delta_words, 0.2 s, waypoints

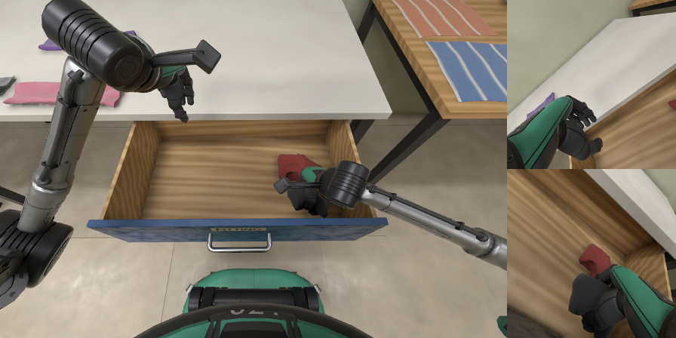R 138 526 207, 0 98 -22, 0 22 98, 20, tips 15 25 125, 21 60 126, 4 60 125, -13 54 122, -28 56 109. L -139 311 319, 0 100 4, 0 4 -100, 30, tips 15 -24 125, 21 -70 126, 4 -70 125, -12 -70 122, -28 -72 109. Base. Head 0 49. Camera 1206, 0 87 49, 100 0 0

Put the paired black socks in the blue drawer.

R left 1 down 12 near 4 close 15t500503499i500498499m500499500r500500500l500500500 L right 0 open 1t500500500m500500500r500500500
